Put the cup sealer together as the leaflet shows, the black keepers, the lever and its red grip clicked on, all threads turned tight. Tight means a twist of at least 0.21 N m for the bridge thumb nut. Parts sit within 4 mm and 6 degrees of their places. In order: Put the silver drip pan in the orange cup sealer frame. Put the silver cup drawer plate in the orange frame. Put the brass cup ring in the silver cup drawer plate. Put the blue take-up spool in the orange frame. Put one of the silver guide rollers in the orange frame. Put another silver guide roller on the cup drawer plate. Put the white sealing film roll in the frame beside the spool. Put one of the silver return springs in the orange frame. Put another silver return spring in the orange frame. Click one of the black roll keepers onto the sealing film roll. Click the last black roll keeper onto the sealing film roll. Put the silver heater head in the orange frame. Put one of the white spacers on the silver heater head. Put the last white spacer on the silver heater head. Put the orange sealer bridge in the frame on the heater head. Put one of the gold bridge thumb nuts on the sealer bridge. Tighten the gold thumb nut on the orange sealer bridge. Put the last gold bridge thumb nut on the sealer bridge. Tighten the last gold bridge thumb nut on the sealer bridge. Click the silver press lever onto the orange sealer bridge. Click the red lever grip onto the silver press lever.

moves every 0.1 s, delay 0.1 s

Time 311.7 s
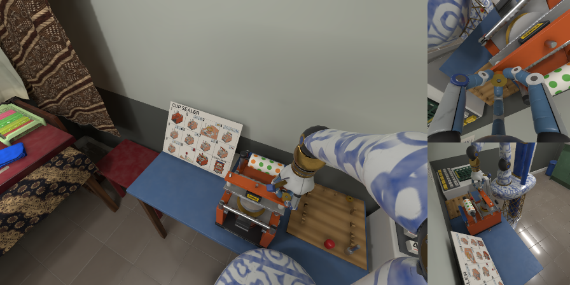C546 R558636325501600500521500598022t500481645i517507645m483509646e546531257

R502499502500556500500
R502499502500556500500
R502499502501556500500i469492481
R502499502501555500500
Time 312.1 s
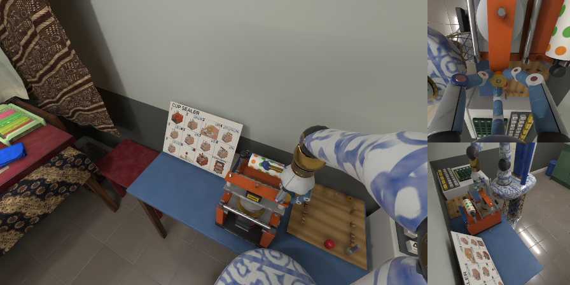C546 R558636325500600500587500549022t500481645i516508645m482508646e546531257

R502499501500555500500
R502499500500556500500i472490482m531485479
R502499500500556500500
R502499500500556500500i474488482m532486479
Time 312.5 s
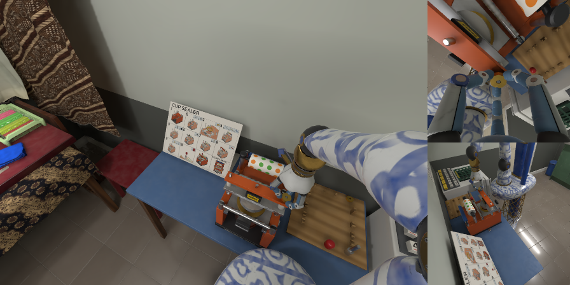C546 R557636325500600500597500477022t500482645i514510645m480507646e546531257

R502499500500556499500
R501499499500555499500
R501499500501552500500
R500499500501532500500
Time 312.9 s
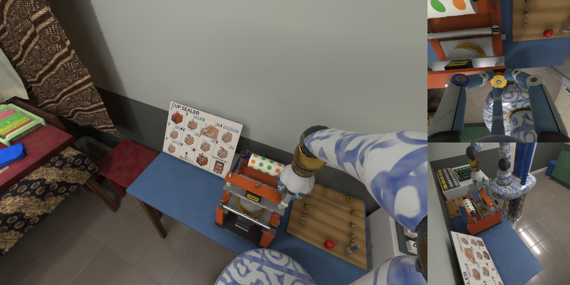C546 R558636325500600500539500408022t500482645i514510645m480508646e546531257

R500499500500511500500
Rt500521489i473487482m532486479
hold
Rt500516492i479489487m526489485
R500499500500499500500t500505497i492496496m509496496
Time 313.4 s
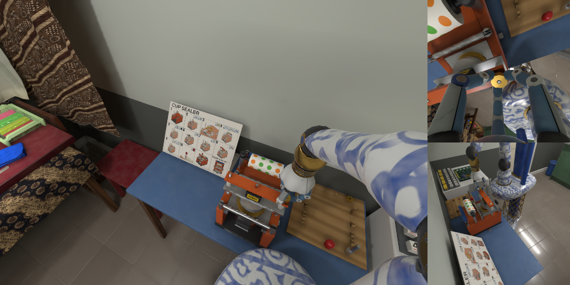C546 R558636325500600500521500402022t500483645i515510645m481509646e546531257

R500498500500497500500t500499500i500501500m499500500
R500497500500493499500t500499500i501500500
R500496500500486499500t500499500i501500500m499500500
R500496500500469500500t500498500i502500500m499501500
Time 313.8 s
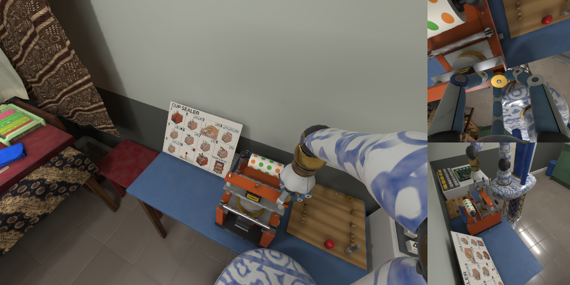C546 R558635325501600500526500403026t500481645i516511646m478509647e546531256

R500498500500452500500t500495500i505503500m497503500
R500499500500444500500t500493500i506503500m497505499
R500499500500444500500t500494501
R500500500500444500500i503501501m500502500
